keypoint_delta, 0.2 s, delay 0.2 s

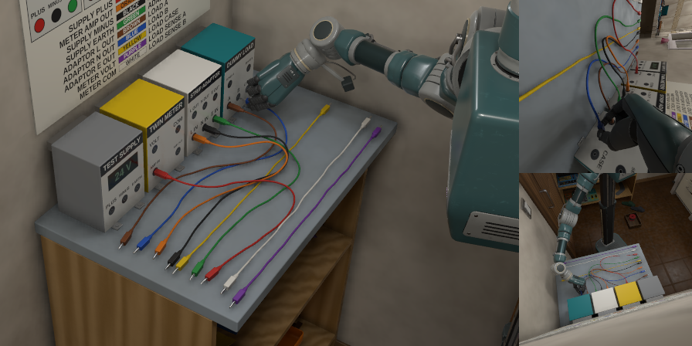R 54 1057 1531, -55 69 47, -49 20 -85, 0, tips 15 37 124, 16 58 125, 6 45 63, -10 43 56, -22 42 51. Base. Camera 1104, 4 63 77, 100 -6 0

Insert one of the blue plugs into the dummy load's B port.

R491500505499499501499499501t501509497i501491497m500500499r500500500l500500500 B500500500
